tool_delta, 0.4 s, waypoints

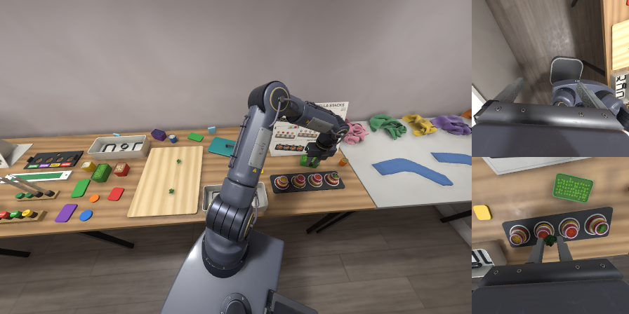R 364 612 443, -1 100 0, 100 1 2, 27. L -434 275 -207, 0 100 0, 34 0 94, 110. Base. Head -70 52. Camera 1524, 0 79 62, 100 0 0

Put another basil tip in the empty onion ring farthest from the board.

R479564537499500500498 L499500500 B500500500 E501500
